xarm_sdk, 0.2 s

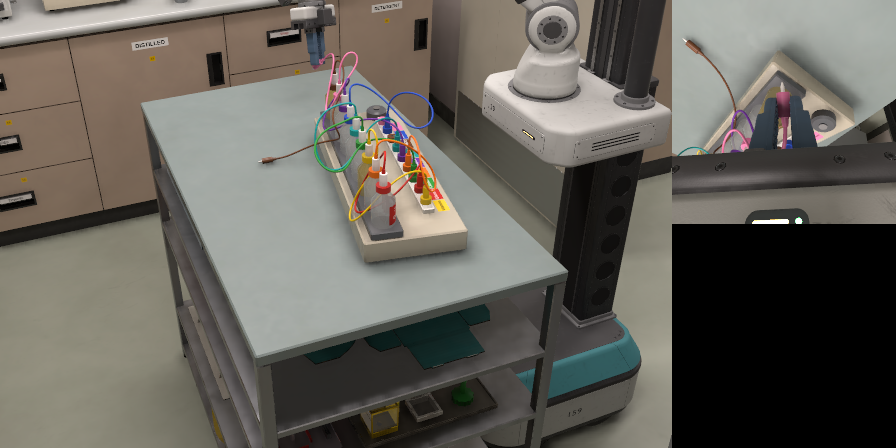R 532 -236 175, 5 33 -94, -85 -49 -22, 11. Base. Camera 1173 1487 924, -30 -78 -55, -92 38 -3
arm.set_servo_cartesian([532.4, -235.5, 175.0, -167.1, 14.5, -56.8])
arm.set_gripper_position(87)
base.move(0.0, 0.0, 0.0)

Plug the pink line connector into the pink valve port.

arm.set_servo_cartesian([479.6, -231.7, 204.0, -165.2, 25.3, -64.7])
arm.set_gripper_position(0)
base.move(-0.1, 0.0, 0.0)
